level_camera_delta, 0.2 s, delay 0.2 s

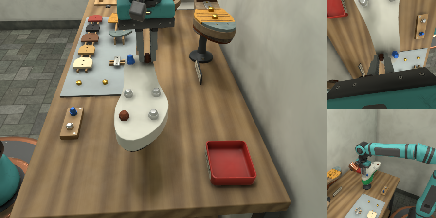R -32 315 543, 1 100 0, -99 1 -14, 15. Camera 1263, 1 66 75, 100 -1 0

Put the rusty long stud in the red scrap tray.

R500498500499414500485
